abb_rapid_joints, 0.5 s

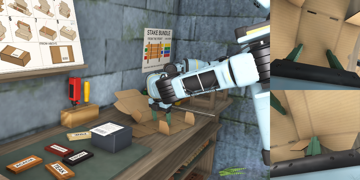R joints 90 27 -78 65 72 -71 -47, 641 -187 55, 20 14 -97, 98 -12 18, 0. L joints 86 1 -80 57 75 -73 -44, 540 -64 17, -3 -27 -96, -99 11 0, 76. Torso joints 456. Base. Camera -93 1075 466, 56 -79 -23, -81 -59 6
T_ROB_R: MoveAbsJ [90.1,26.7,-77.6,64.5,72.1,-71.0,-46.9], vmax, fine, tool0;
T_ROB_R: g_MoveTo 0.0;
T_ROB_L: MoveAbsJ [86.0,0.6,-80.2,56.6,75.5,-72.5,-43.7], vmax, fine, tool0;
T_ROB_L: g_MoveTo 76.0;
Set_torso [456.1];
Set_base [0.0,0.0,0.0];

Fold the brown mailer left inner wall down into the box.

T_ROB_R: MoveAbsJ [91.2,31.5,-78.6,75.7,75.6,-76.2,-40.7], vmax, fine, tool0;
T_ROB_L: MoveAbsJ [85.3,0.0,-80.6,54.8,74.9,-71.2,-44.2], vmax, fine, tool0;
T_ROB_L: g_MoveTo 76.1;
Set_torso [454.4];
